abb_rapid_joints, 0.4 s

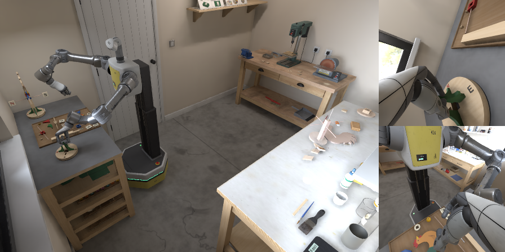R joints 89 58 -74 103 135 -92 -48, 509 -186 1170, -25 -36 -90, -53 83 -19, 16, tips 16 28 122, 17 74 124, 6 47 80, -11 43 71. L joints 66 45 -94 104 19 -72 68, 691 174 936, 19 45 -87, -94 35 -3, 0, tips 18 -37 121, 20 -57 123, 7 -48 68, -11 -47 60. Torso joints 822. Base. Camera 750 1804 2081, -50 -63 -59, -78 62 0
T_ROB_R: MoveAbsJ [89.3,58.4,-74.3,103.1,134.5,-92.2,-48.5], vmax, fine, tool0;
T_ROB_R: g_MoveTo 16.0;
T_ROB_R: Set_thumb [16.0,28.1,121.8];
T_ROB_R: Set_index [17.4,73.6,123.6];
T_ROB_R: Set_middle [6.4,47.2,80.2];
T_ROB_R: Set_ring [-10.7,43.3,71.1];
T_ROB_L: MoveAbsJ [66.4,45.3,-93.9,103.9,18.9,-72.1,67.7], vmax, fine, tool0;
T_ROB_L: g_MoveTo 0.0;
T_ROB_L: Set_thumb [17.5,-37.0,121.4];
T_ROB_L: Set_index [20.4,-56.7,123.4];
T_ROB_L: Set_middle [7.2,-48.4,68.2];
T_ROB_L: Set_ring [-10.7,-46.6,60.5];
Set_torso [821.7];
Set_base [0.0,0.0,0.0];

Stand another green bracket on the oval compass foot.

T_ROB_R: Set_thumb [15.7,28.1,121.8];
T_ROB_R: Set_index [17.3,73.1,123.3];
T_ROB_R: Set_middle [6.2,47.5,79.7];
T_ROB_R: Set_ring [-10.7,43.3,71.2];
T_ROB_L: MoveAbsJ [66.0,45.4,-94.0,104.0,18.4,-71.9,68.0], vmax, fine, tool0;
T_ROB_L: Set_thumb [15.0,-43.4,119.5];
T_ROB_L: Set_index [20.7,-50.0,120.3];
T_ROB_L: Set_middle [7.2,-48.4,67.2];
T_ROB_L: Set_ring [-10.7,-46.5,60.3];
Set_base [0.1,0.0,0.0];
